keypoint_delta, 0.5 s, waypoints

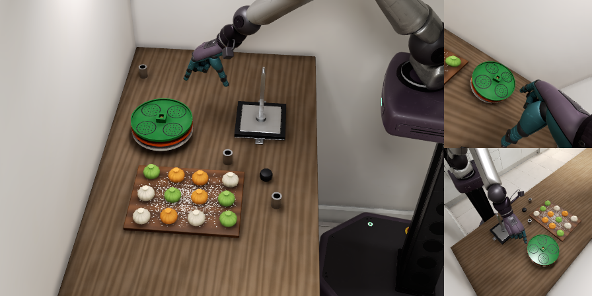R -49 1141 1424, 0 100 0, -97 0 24, 72, tips 15 -12 123, 15 106 124, 6 43 74, -10 40 66, -21 39 60. Base. Camera 1309, 0 71 71, 100 0 0

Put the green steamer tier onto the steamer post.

R500500499496500502505499500t500500500i500500500m500500500r500500500l500500500 B522467499
